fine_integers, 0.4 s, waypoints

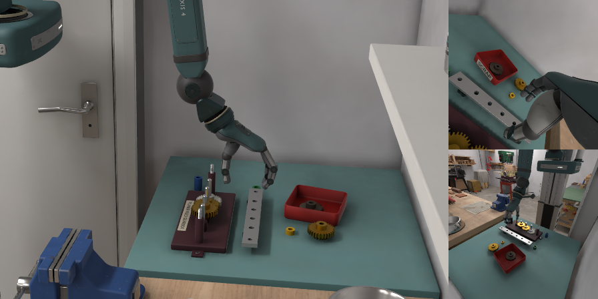R 577 12 123, 0 0 -100, 100 -1 0, 67, tips 15 6 124, 21 87 125, 4 87 126. Camera 639 -1455 775, -7 93 -37, 100 9 3
57669,1231,12280,-22266,-22120,36,6657,1519,579,12420,2119,8722,12522,354,8749,12564

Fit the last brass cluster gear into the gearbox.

70138,790,11253,-22255,-22142,-25,6664,1453,583,12423,2118,8721,12519,358,8858,12498
